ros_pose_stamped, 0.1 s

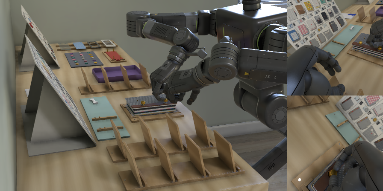R 374 31 42, 0 0 -100, 94 33 0, 4, tips 18 33 106, 18 58 108, 7 44 66, -10 42 59, -21 41 54. L 402 264 131, -18 -45 -87, -79 60 -15, 24, tips 15 -28 124, 24 -66 125, 6 -67 125, -10 -41 66, -21 -39 59. Base. Camera 825 1296 531, -27 -90 -33, -96 29 0
right_pose: {position: {x: 0.3745, y: 0.0309, z: 0.0420}, orientation: {x: 0.578, y: 0.816, z: 0.002, w: 0.000}}
right_gripper: {position: 0.0035}
right_thumb: {thumb_x: 0.0176, thumb_y: 0.0325, thumb_z: 0.1065}
right_index: {index_x: 0.0183, index_y: 0.0582, index_z: 0.1084}
right_middle: {middle_x: 0.0066, middle_y: 0.0439, middle_z: 0.0665}
right_ring: {ring_x: -0.0098, ring_y: 0.0415, ring_z: 0.0590}
right_little: {little_x: -0.0213, little_y: 0.0406, little_z: 0.0538}
left_pose: {position: {x: 0.4023, y: 0.2641, z: 0.1309}, orientation: {x: 0.413, y: -0.875, z: 0.170, w: 0.185}}
left_gripper: {position: 0.0242}
left_thumb: {thumb_x: 0.0150, thumb_y: -0.0277, thumb_z: 0.1244}
left_index: {index_x: 0.0237, index_y: -0.0664, index_z: 0.1254}
left_middle: {middle_x: 0.0062, middle_y: -0.0675, middle_z: 0.1249}
left_ring: {ring_x: -0.0095, ring_y: -0.0406, ring_z: 0.0657}
left_little: {little_x: -0.0210, little_y: -0.0395, little_z: 0.0591}
base: {forward: 0.0000, left: 0.0000, turn_left: 0.000}

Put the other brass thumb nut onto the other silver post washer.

right_pose: {position: {x: 0.3745, y: 0.0311, z: 0.0411}, orientation: {x: 0.577, y: 0.816, z: 0.001, w: 0.000}}
right_gripper: {position: 0.0048}
right_thumb: {thumb_x: 0.0176, thumb_y: 0.0310, thumb_z: 0.1064}
right_index: {index_x: 0.0183, index_y: 0.0597, index_z: 0.1084}
right_middle: {middle_x: 0.0066, middle_y: 0.0430, middle_z: 0.0673}
right_ring: {ring_x: -0.0099, ring_y: 0.0415, ring_z: 0.0602}
right_little: {little_x: -0.0209, little_y: 0.0406, little_z: 0.0538}
left_pose: {position: {x: 0.4081, y: 0.2374, z: 0.1292}, orientation: {x: 0.495, y: -0.839, z: 0.153, w: 0.165}}
left_gripper: {position: 0.0211}
left_thumb: {thumb_x: 0.0150, thumb_y: -0.0286, thumb_z: 0.1243}
left_index: {index_x: 0.0237, index_y: -0.0645, index_z: 0.1249}
left_middle: {middle_x: 0.0062, middle_y: -0.0661, middle_z: 0.1245}
left_ring: {ring_x: -0.0100, ring_y: -0.0406, ring_z: 0.0661}
left_little: {little_x: -0.0210, little_y: -0.0385, little_z: 0.0591}
base: {forward: -0.0001, left: 0.0000, turn_left: 0.000}
